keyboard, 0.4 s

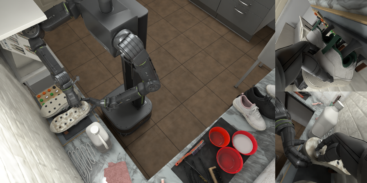R -359 1087 521, 4 100 6, 43 3 -90, 1, tips 3 29 105, 22 47 106, 5 38 58, -9 35 52, -19 35 47. L -345 1147 516, -76 -7 -65, 65 0 -76, 65, tips 13 7 104, 17 -69 106, 4 -73 105, -10 -75 102, -23 -71 92. Base. Camera 1271, 0 87 49, 100 0 0

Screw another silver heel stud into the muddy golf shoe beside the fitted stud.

R> x1 index 1 2 1 L> x14
